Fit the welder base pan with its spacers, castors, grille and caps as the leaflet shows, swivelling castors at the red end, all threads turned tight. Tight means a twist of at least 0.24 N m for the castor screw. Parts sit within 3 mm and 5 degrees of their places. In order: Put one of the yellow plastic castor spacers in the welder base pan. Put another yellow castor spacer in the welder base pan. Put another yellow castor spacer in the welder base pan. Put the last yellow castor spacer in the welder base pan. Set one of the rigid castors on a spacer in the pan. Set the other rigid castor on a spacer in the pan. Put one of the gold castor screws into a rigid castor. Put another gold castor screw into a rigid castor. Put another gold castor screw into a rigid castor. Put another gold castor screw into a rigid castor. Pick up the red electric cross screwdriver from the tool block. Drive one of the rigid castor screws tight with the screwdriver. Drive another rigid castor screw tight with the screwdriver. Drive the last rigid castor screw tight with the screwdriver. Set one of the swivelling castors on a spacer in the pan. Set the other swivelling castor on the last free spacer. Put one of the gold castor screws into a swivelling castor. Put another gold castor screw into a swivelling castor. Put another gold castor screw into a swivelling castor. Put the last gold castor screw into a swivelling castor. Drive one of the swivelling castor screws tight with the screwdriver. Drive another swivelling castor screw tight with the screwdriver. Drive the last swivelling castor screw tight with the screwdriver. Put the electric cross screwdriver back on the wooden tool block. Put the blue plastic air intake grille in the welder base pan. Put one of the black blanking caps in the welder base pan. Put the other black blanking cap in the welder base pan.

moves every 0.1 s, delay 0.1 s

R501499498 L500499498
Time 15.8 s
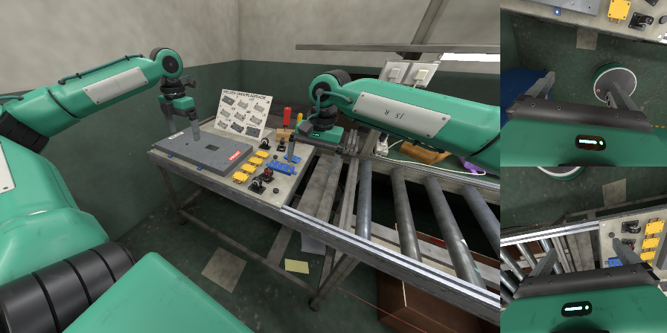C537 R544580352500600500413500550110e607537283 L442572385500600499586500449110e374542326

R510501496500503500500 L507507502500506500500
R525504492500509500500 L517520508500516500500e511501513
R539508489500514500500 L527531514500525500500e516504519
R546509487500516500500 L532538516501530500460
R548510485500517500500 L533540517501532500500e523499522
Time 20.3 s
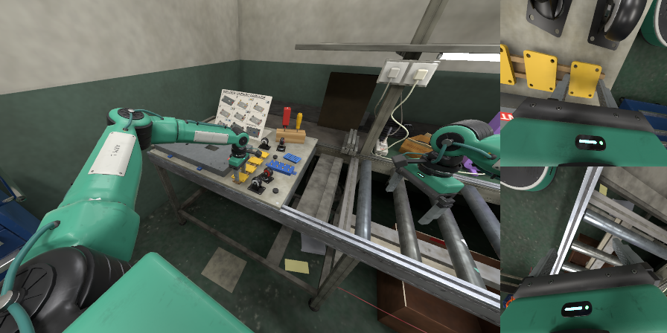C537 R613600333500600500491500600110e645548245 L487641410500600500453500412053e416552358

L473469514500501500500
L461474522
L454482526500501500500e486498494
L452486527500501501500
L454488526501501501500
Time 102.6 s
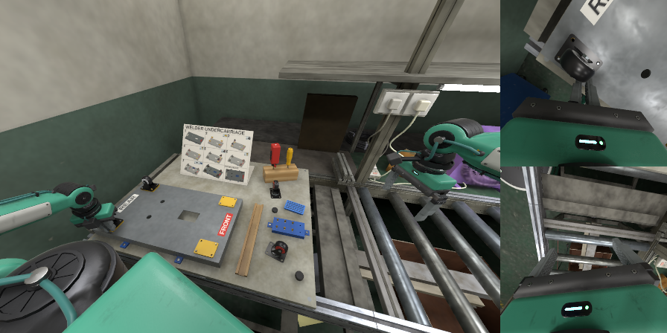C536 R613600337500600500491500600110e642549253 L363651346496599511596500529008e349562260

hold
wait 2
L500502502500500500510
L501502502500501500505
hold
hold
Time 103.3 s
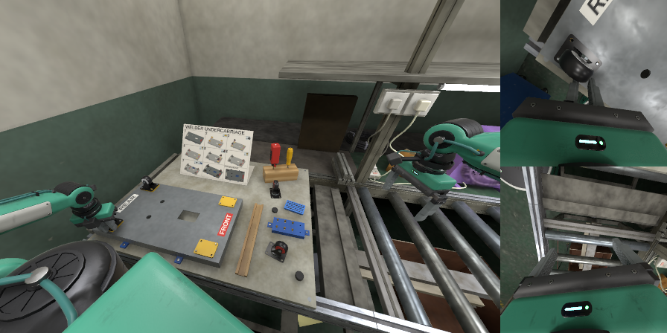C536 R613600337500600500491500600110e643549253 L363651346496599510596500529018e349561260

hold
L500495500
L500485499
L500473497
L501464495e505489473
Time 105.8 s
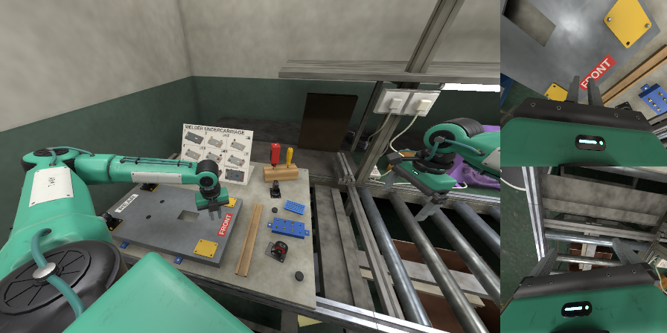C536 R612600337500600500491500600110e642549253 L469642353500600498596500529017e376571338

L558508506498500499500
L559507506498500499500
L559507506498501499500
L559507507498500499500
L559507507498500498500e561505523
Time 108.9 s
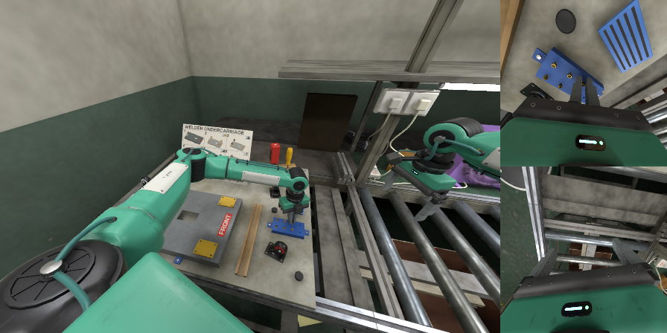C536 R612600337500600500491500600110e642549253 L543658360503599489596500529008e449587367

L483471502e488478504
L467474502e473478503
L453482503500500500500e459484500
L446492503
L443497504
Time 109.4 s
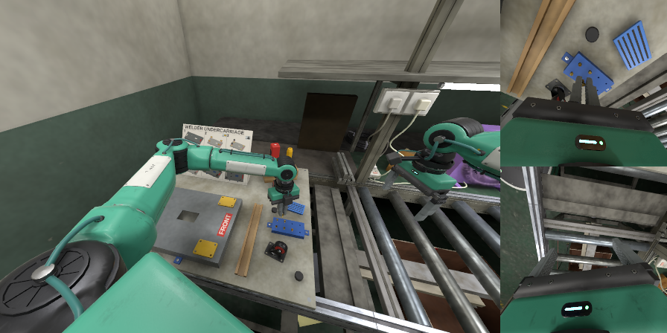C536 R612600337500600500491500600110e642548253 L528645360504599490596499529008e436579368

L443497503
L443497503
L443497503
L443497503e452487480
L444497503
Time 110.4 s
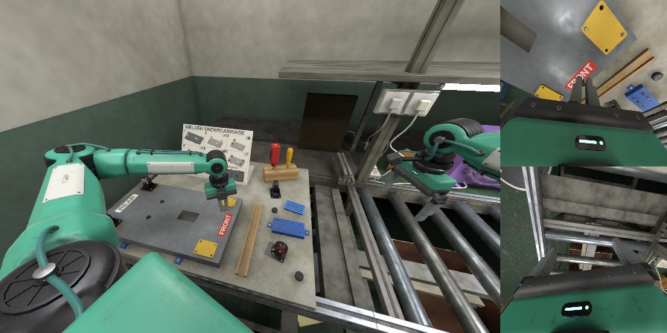C536 R612600337500600500491500600110e642549253 L470640362504599490596500529008e382572344

L444497503
L443497503
L443497504
L443496504
L443496503
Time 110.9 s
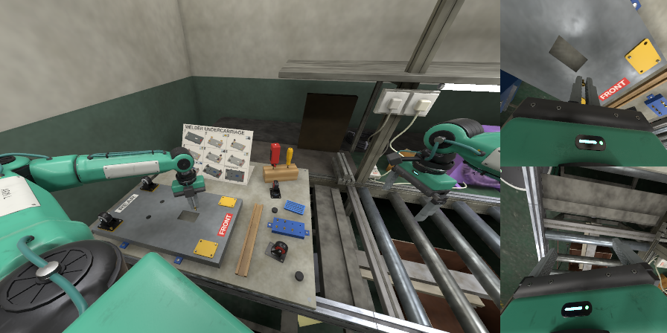C536 R612600337500600500491500600110e642549253 L441637362504599490596499529008e363567323

L442497503e477495455
L443498503
L444497504
L443497503500500501500
L443497503
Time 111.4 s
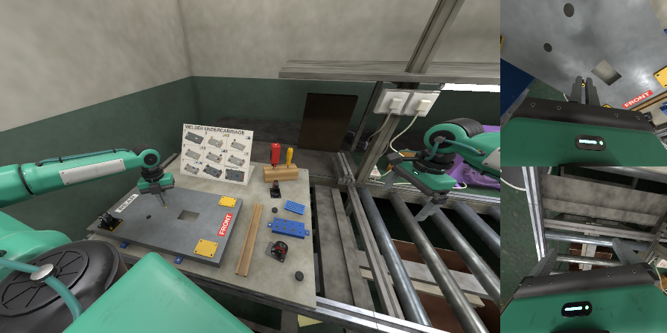C536 R612600337500600500491500600110e642549253 L411634363504599490596499529008e353563302

L443497503e491495464
L443496503e493498468
L442497503e494498469
L443497503e495496471
L443497503e496498475
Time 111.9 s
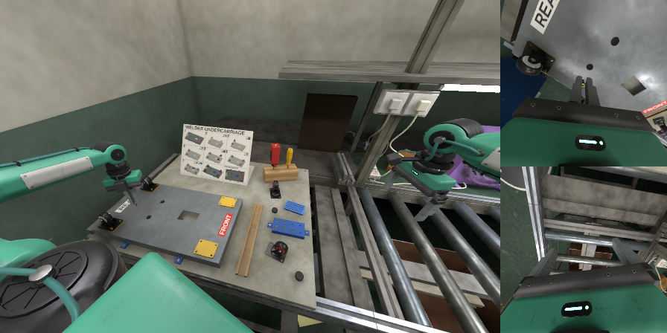C536 R613600337500600500491500600110e643549253 L382632364504599490596499529008e350561288

L444496504e497496478
L444499503e498496483
L448507502e498500484
L457517500
L475529498
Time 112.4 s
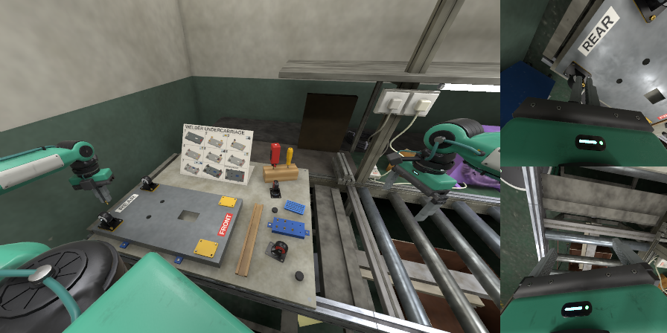C536 R613600337500600500491500600110e643549253 L354632364504599490596499529008e349561282

L491536497
L500532498
L501526498
L501515499
L500507501
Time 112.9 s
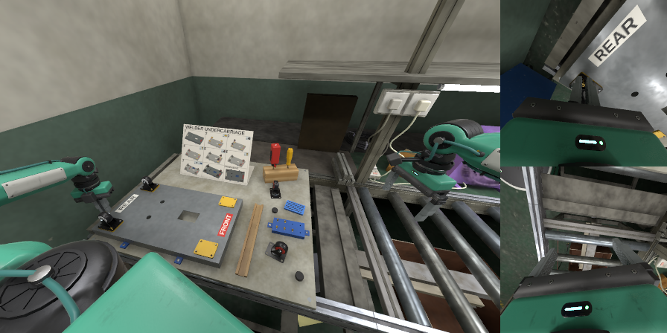C536 R613600337500600500491500600110e643549253 L350646362503599490596500529008e349562283

hold
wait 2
L499505501
L499507500
L499508499
L499508500
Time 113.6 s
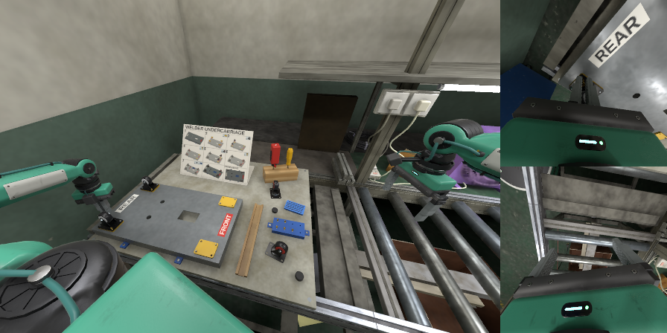C536 R613600337500600500491500600110e643549253 L350647362503599490596500529008e349562284

L499508500
L499508501
L499508502e499501491
L499508502e498502490
L500508501
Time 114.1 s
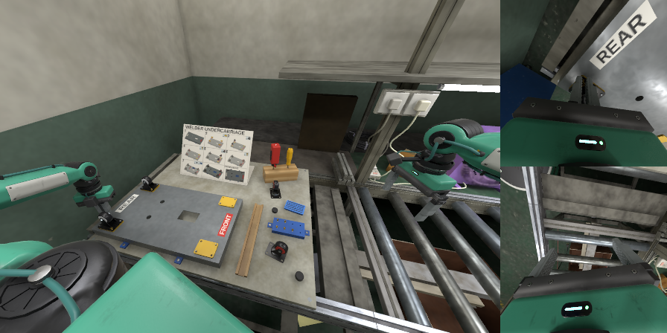C536 R613599337500600500491500600110e643549253 L350649361503599490596500529008e349562284

L499508501
L499510501
L500502502
hold
hold
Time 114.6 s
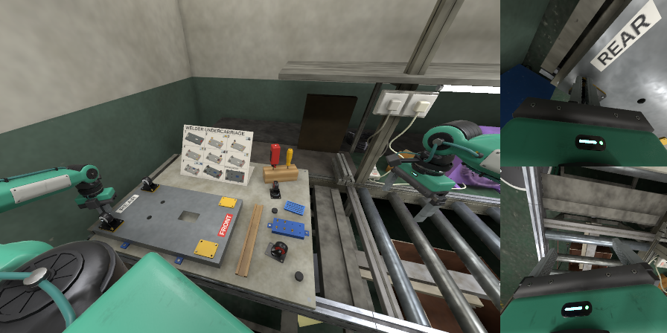C536 R613601337500600500491500600110e642549253 L350652361503599490596500529008e349564285

hold
hold
hold
L500502502500500500510
L500502502500500500505
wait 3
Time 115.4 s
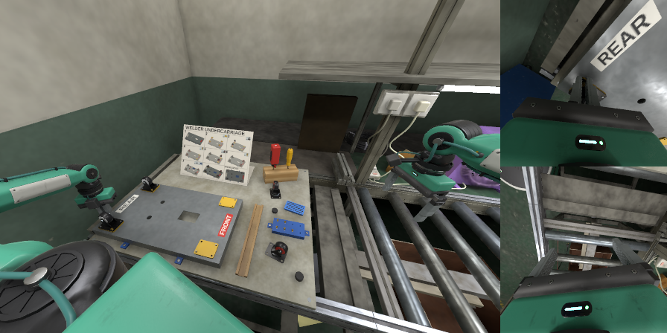C536 R613601337500600500491500600110e643549253 L350652361503599490596500529008e349564285

hold
L500501501
L499493502
L498482504
L498470506
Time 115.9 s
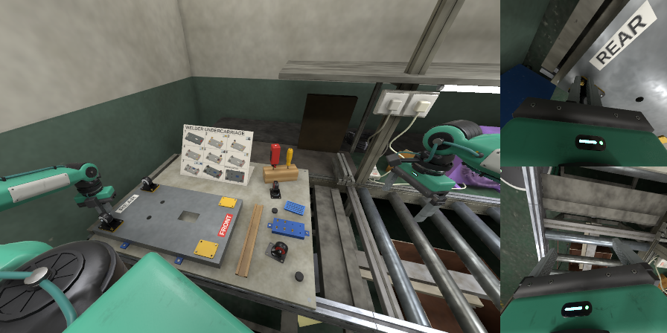C536 R613601337500600500491500600110e643549253 L350650361503599490596500529013e349564284

L500463507
L515468506
L533478503e499496489
L548491501e499500492
L555501499499500500504e499500494
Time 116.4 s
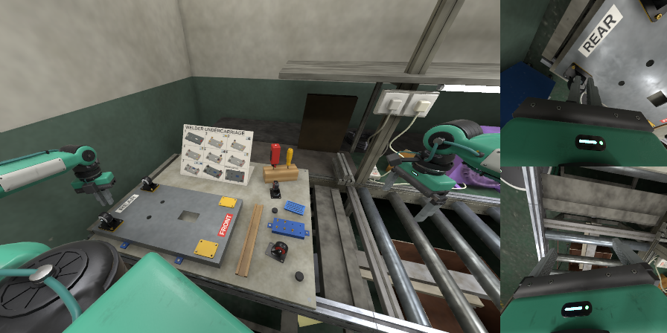C536 R613600337500600500491500600110e643549253 L359633363503599490596500529013e349560282

L558507498e500499500
L559509497e500499502
L559508498500500499500e501501507
L559507498e502502511
L559508498e503502516
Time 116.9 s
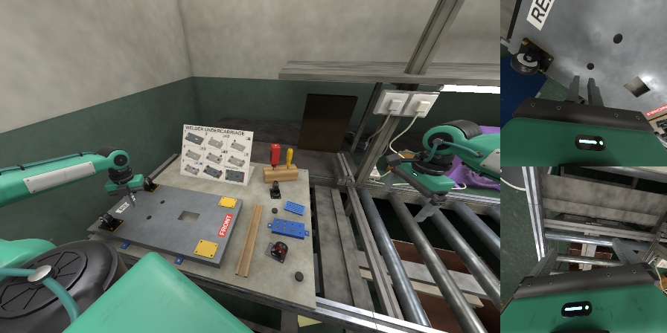C536 R613601337500600500491500600110e643550253 L389636362502599490596501529017e350562287

L559508498e505504521
L559507498
L558508497
L558507497
L559507498
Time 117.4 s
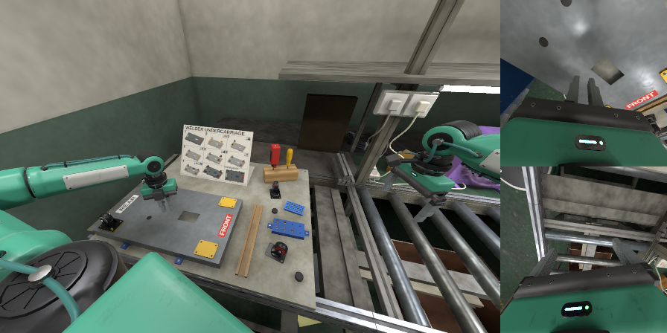C536 R612601337500600500491500600110e642550253 L420639360502599490596501529017e354564302

L559507498
L559507498
L559507497
L559507497
L559507497
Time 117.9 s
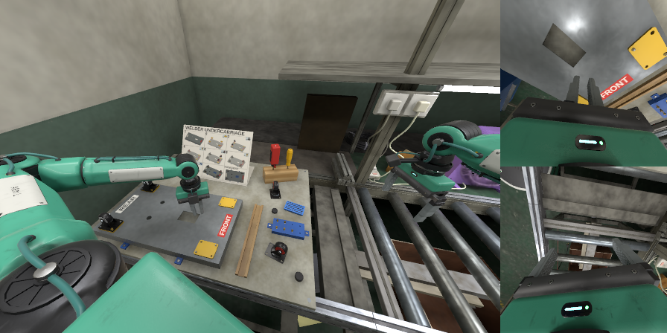C536 R612601337500600500491500600110e642549253 L450642358502599490596501529017e365568325

L559507498500500499500e541507545
L559507497
L559507497
L558507497
L559507498
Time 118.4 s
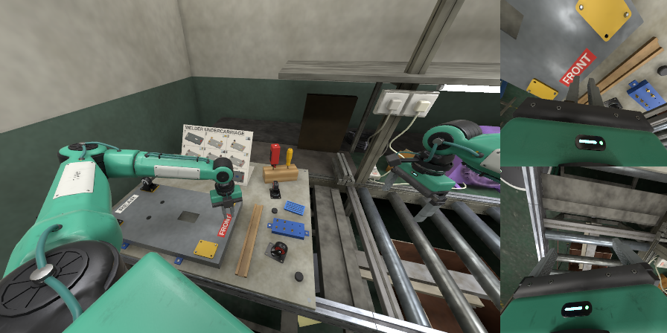C536 R612601337500600500491500600110e642549253 L481645356502599490596501529017e386572348

L559507497e559506532
L558507497e558506527
L559506497e561505524
L558507497499500499500e562507519
L558507498e562507515
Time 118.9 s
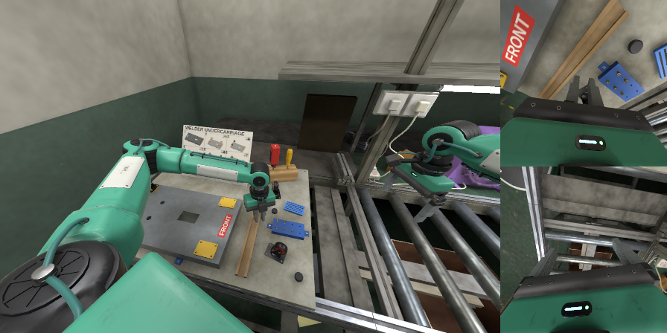C536 R612601337500600500491500600110e642549253 L508647354502599490596501529017e415577363

L559506498e563506511
L557507497e563507507
L553506497e559506503
L534505499e539502501
L513503500
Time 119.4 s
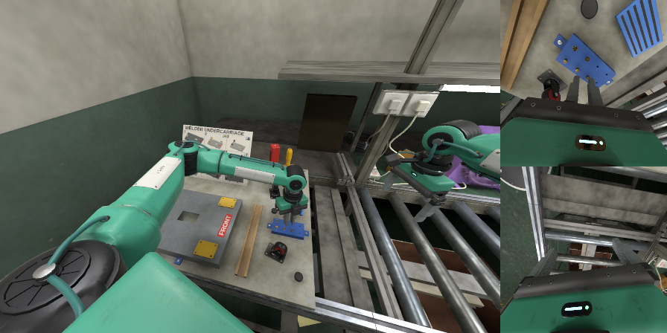C536 R612601337500600500491500600110e642549253 L540650352502599489596501529017e444581368

hold
hold
hold
hold
L500511501
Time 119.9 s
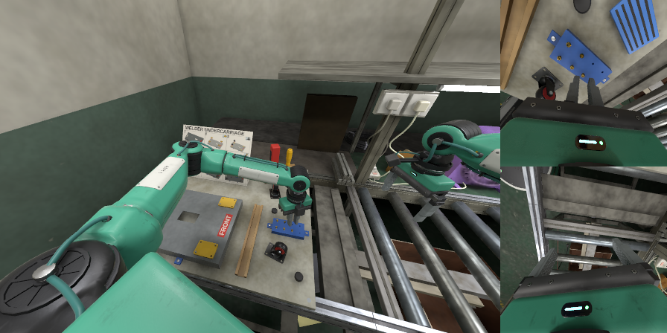C536 R612601337500600500491500600110e642549253 L541650352503599489596500529017e447581368

L500519501
L499523500
L500521500
L500514500
L500507501
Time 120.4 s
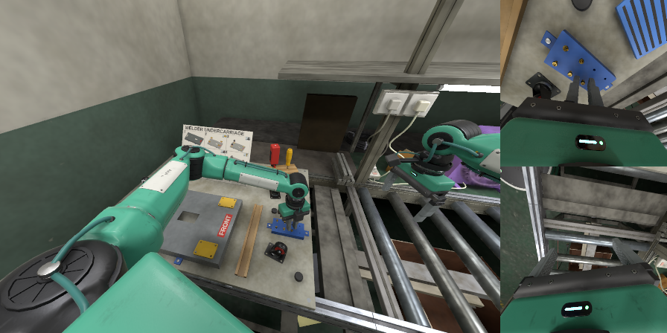C536 R612601337500600500491500600110e642549253 L541658352503599489596500529017e448585367

hold
L500502501500500500483
hold
hold
hold
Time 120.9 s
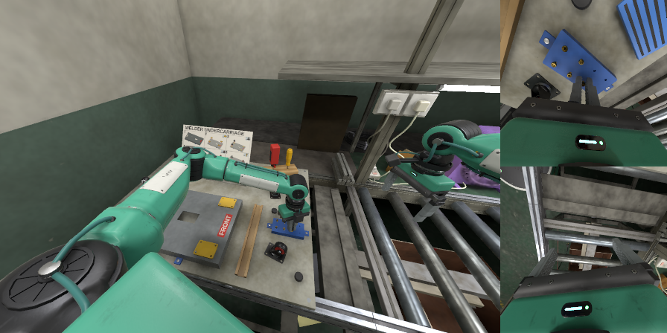C536 R612601337500600500491500600110e642549253 L541659352503599489596500529008e448586367

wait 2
L500489502
L497476503
L485469507e487477504
L470471512
L458477518500500500500
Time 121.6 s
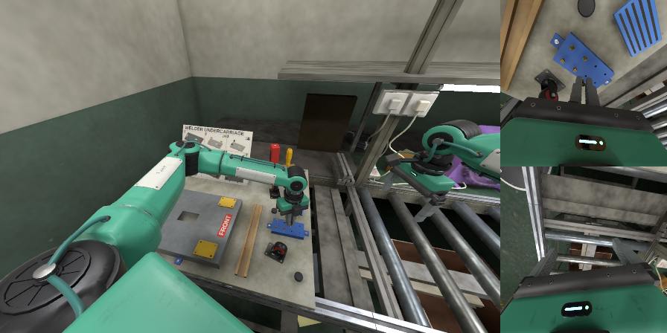C536 R612601337500600500491500600110e641549253 L537649353503599490596500529008e445581368

L451485520
L448490521
L448490521
L449490521e457486489
L449489522
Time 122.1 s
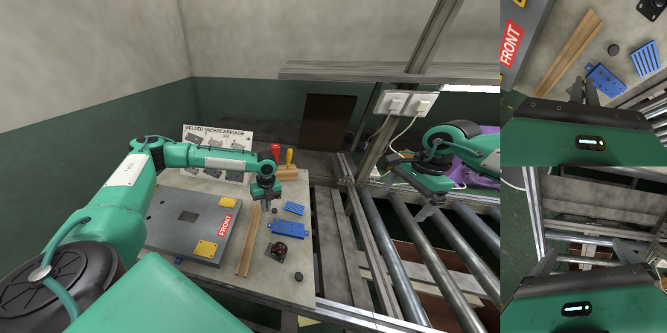C536 R612601337500600500491500600110e642549253 L512640363504599490596500529008e420575365

L448489522
L448490522
L449490521
L448490521
L449490521e466490478
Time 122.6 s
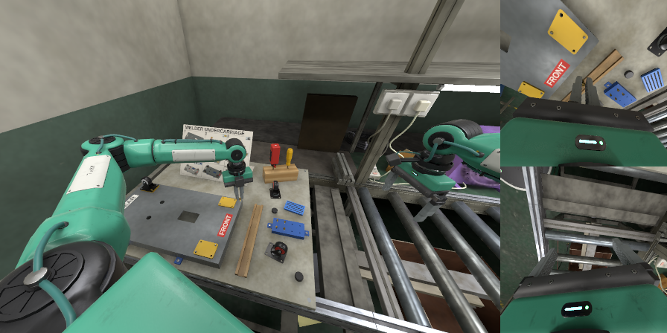C536 R612601337500600500491500600110e642549253 L488634372503599490596500529008e396571355

L448491522e468490477
L448492522
L447494522
L447495522
L447496522
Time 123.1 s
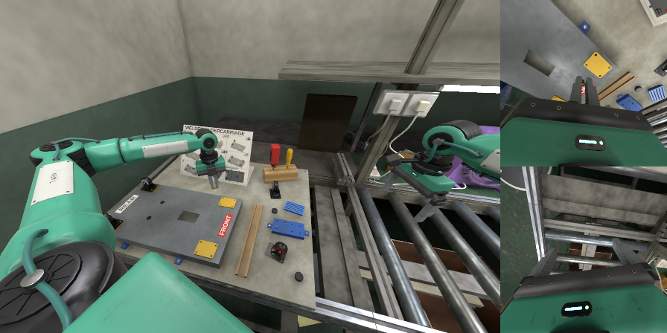C536 R612601337500600500491500600110e642549253 L461629382504599489596500529008e380568342

L448498522
L447499522
L447501522
L447502522
L447503522
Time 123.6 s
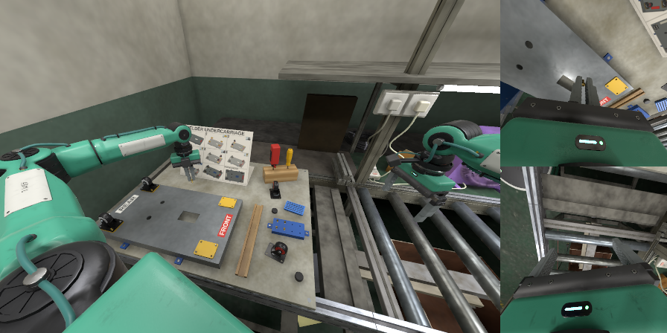C536 R612601337500600500491500600110e642549253 L431627394504599489596500529008e370567332

L448503522
L447504522
L447505521
L446505522
L447504522501501501500
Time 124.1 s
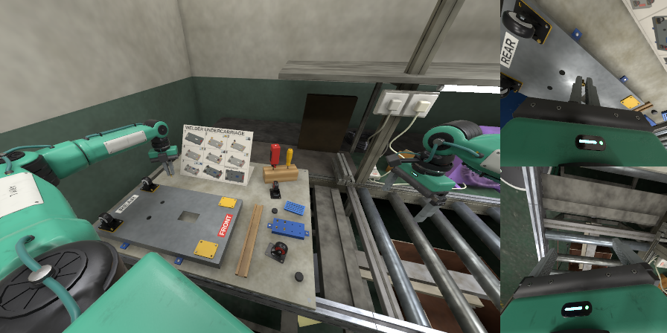C536 R612601337500600500491500600110e643549253 L403628404504599489596499529008e366567327

L447504522
L447504522
L446505523
L448507522
Re505500489 L453514520e506498508
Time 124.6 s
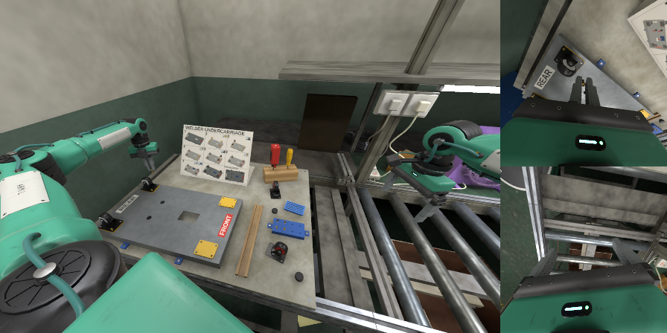C536 R612601337500600500491500600110e643549253 L376629414504599490596499528008e369568330

L461523516
L477532509
L492538501
L500535499
L501527499
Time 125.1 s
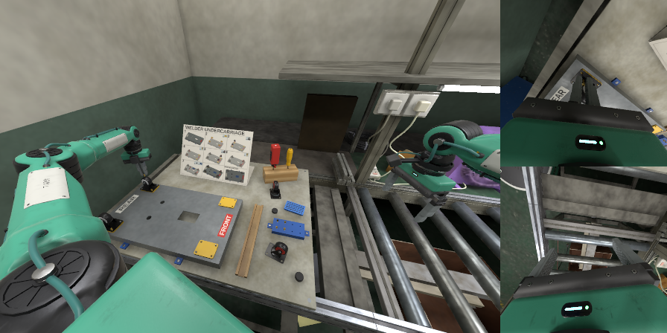C536 R613601337500600500491500600110e643549252 L363640418503599490596500528008e374570336

L500516500
hold
hold
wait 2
L499503503
L499503504
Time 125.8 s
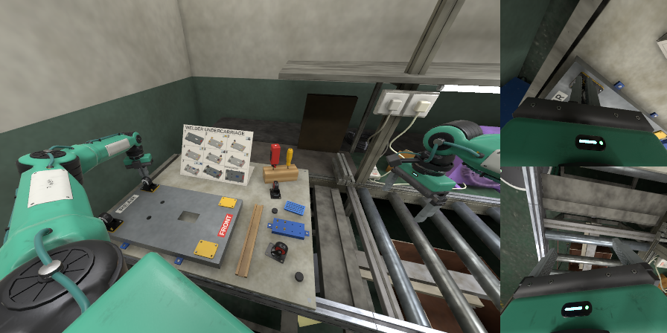C536 R612601337500600500491500600110e643549252 L363647417503599490596500528008e374571336

hold
hold
hold
L498504502
L498506501
L498508501
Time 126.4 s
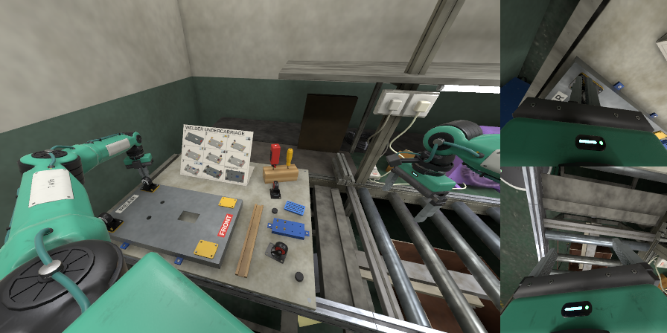C536 R612601337500600500491500600110e643549252 L363647417503599490596500528008e374571337

L498509500
L499509501
L499509502
L499509503
L499509502
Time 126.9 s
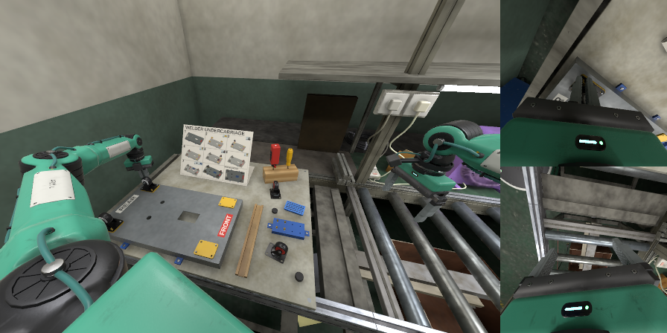C536 R612601337500600500491500600110e643549252 L363650416503599490596500528008e375572337

L499508502
L499508502
L499509503
L499509503
L499502502
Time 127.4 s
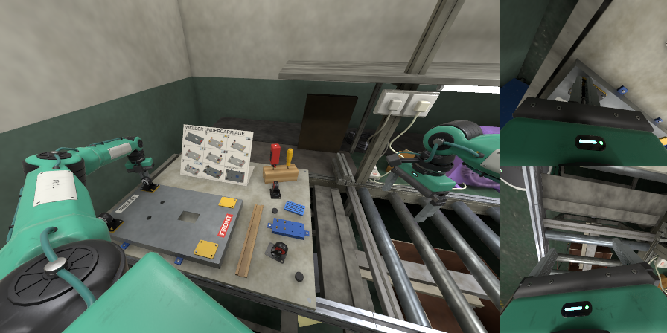C536 R613601337500600500491500600110e643549252 L363652416503599490596500528008e375573337

hold
hold
hold
hold
hold
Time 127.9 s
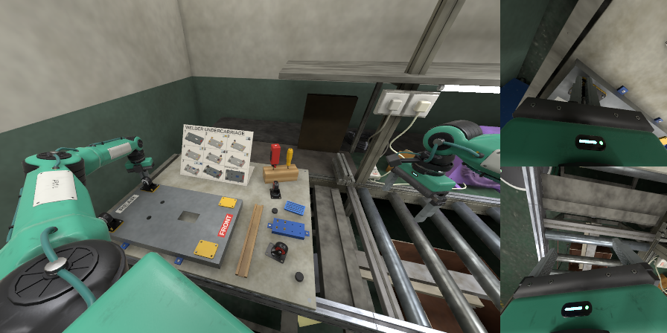C536 R613601337500600500491500600110e643549252 L363652416503599490596500528008e375573337

L500503502499500500510
L500503502499500500505
hold
hold
L498498504
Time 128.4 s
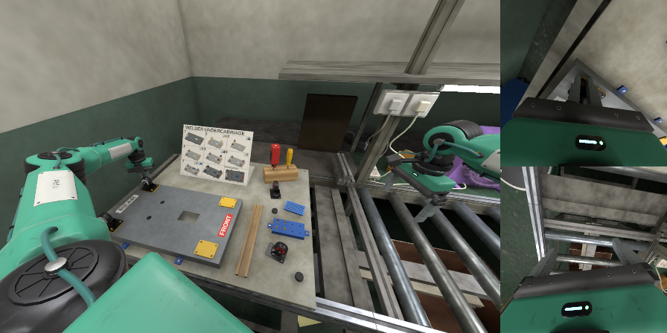C536 R613601337500600500491500600110e643549252 L363652416503599490596500528013e375573337

L498487505
L498475507
L497466507
L497462508500500500540
L497464508500500500540
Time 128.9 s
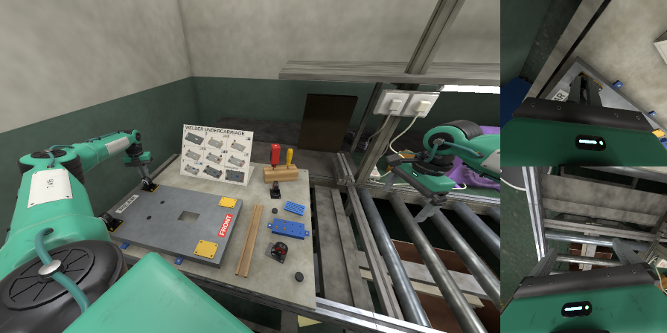C536 R613601337500600500491500600110e643549252 L363642418503599490596500528013e374571337

L497473507500500500540
L498488505499500500520
hold
hold
hold
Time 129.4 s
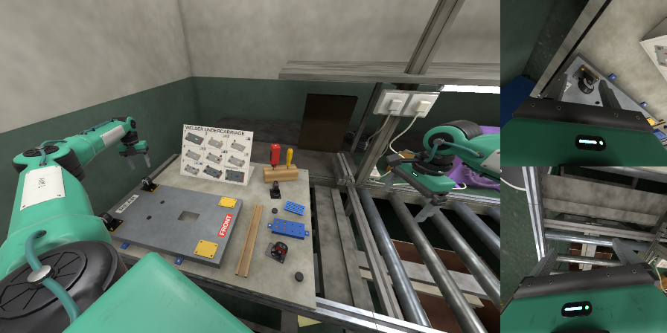C536 R612601337500600500491500600110e643549252 L362630419503599490596500528062e375569337

hold
hold
B500500496
B500500482
B500500465
L501501503500500500500 B499500454
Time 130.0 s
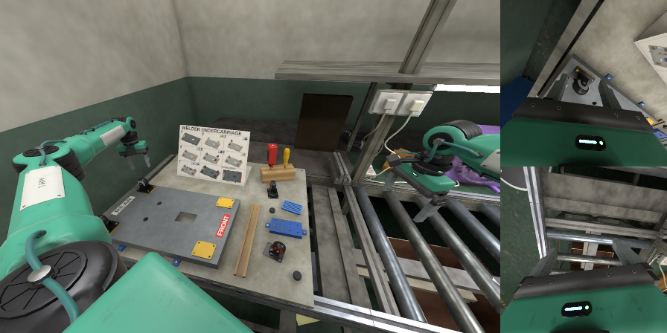C536 R613601337501600500491500600110e643549255 L362630419503599489596500528062e374569335

B499500455
B500499465
hold
hold
hold
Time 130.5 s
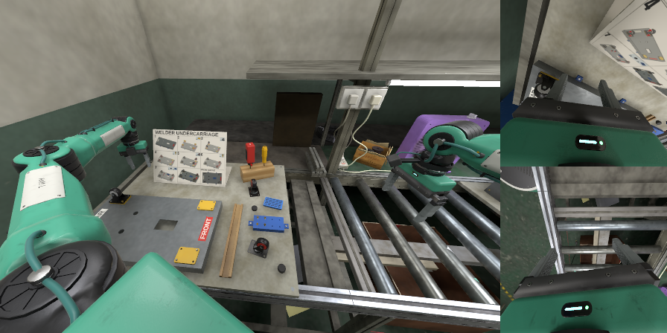C536 R612601337500600501491499600110e642549252 L361629419502599490596501528062e374569337

hold
hold
hold
hold
hold
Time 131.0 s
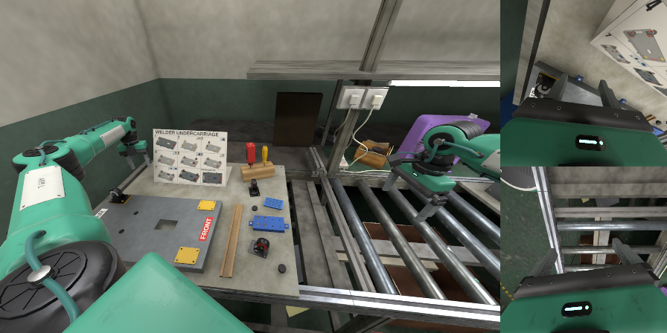C536 R613601337500600500491500600110e643549252 L362630419503599490596500528062e374569337

hold
hold
L502501503500501500500
L515496505500505500500
L530490507501510499500
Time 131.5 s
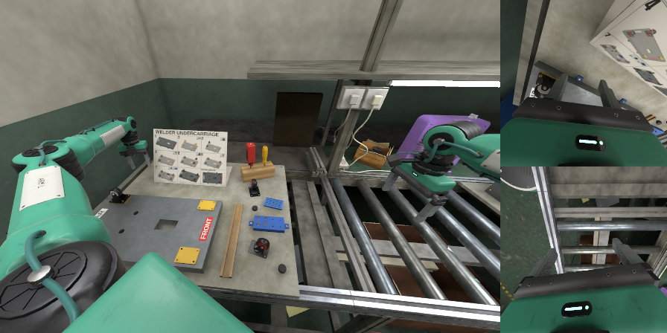C536 R613601337500600500491500600110e643549252 L363629419503599490596500527062e375569337

L543486509501515499500
L548484510501516499500
L550484511501517498500
L549484510501517498500
L550484510501517498500
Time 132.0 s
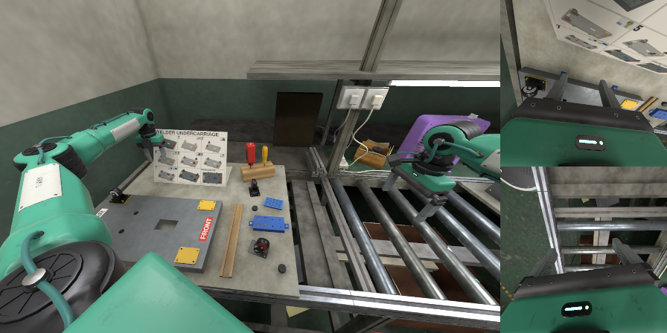C536 R612601337500600500491500600110e643549252 L386621423502600491600498500062e376567338

L551483510502517499500
L550484511502517499500
Re505499490 L551484510501517499500e512492511
L551486510501517499500
L552487511501517499500
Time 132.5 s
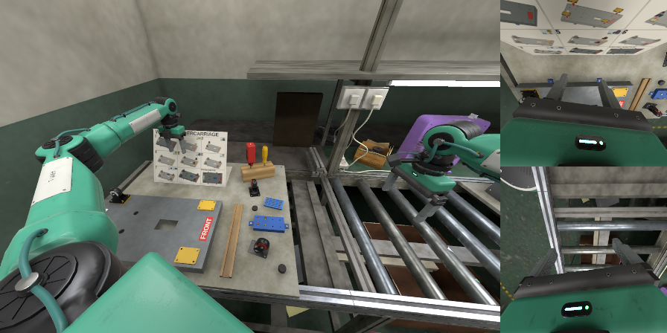C536 R612601337500600500491500600110e643549252 L412611427501600494595497470062e383566345

L552490511501517499500
L553491510501517499500
L553493510501517499500
L553494511501517499500e526492515
L553497511501517500500
